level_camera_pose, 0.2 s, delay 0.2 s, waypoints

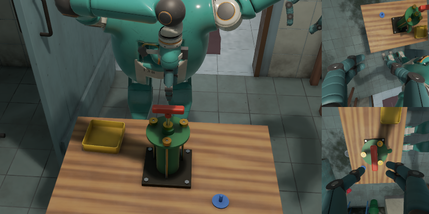R 21 700 848, 0 100 0, 7 0 100, 47, tips 0 -33 145, 12 32 146, -12 32 146. L 404 595 1008, -20 97 -15, -94 -14 32, 48, tips 0 34 146, 12 -32 147, -12 -32 147. Base. Camera 1049, 0 67 74, 100 1 0
R505675462500600500507500600047t500500500i500500500m500500500 L601649502480597485406486532048t500500500i500500500m500500500 B500500500

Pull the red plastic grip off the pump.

R505675462500600500507500600048t500499500i500501500m500501500 L603656489469593479424489564049
